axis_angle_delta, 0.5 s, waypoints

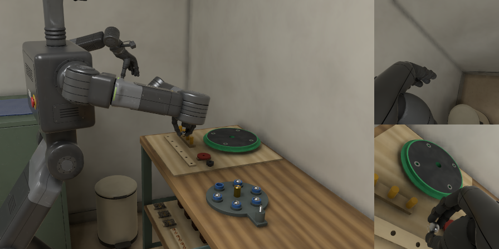R 444 -39 93, 4 -1 -100, 98 -20 4, 13, tips 15 32 124, 24 61 126, 6 60 125, -10 42 57, -22 41 52. L 401 429 223, 0 0 -100, -85 -53 0, 96, tips 15 12 123, 21 -106 124, 4 -106 125, -13 -107 122, -28 -104 102. Base. Camera -253 -1316 668, 46 82 -35, 88 -48 3

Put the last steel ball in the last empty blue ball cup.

right position: -0.9 -12.8 0.0; rotation: -0.01 0.12 -0.99 8.1; gripper: 0.0; thumb: 0.1 0.7 -0.2; index: -0.1 -0.5 -0.1; middle: 0.0 -0.1 0.0; ring: 0.0 0.0 0.0; little: 0.1 -0.1 0.1
left position: 0.0 0.0 0.0; rotation: 0.76 -0.63 0.14 0.1
base: 0.0 0.0 0.0
